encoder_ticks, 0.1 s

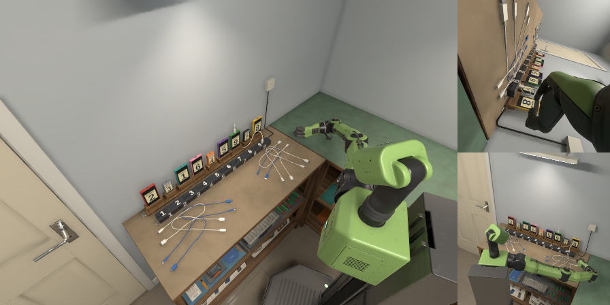R joints -18 73 31 80 -5, 369 -694 105, 91 -27 -32, 32 94 11, 9, tips 18 30 107, 18 64 108, 6 43 74, -10 40 66. Torso joints 688. Base. Camera 248 448 1041, 31 -63 -72, -91 -42 -3
1845,2880,2404,2957,1989,9,18,30,107,18,64,108,6,43,74,-10,40,66,688,0,0,2048

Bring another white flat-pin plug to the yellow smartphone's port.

1827,2891,2424,2952,2027,7,18,32,107,18,61,108,6,44,74,-10,40,66,688,0,0,2048
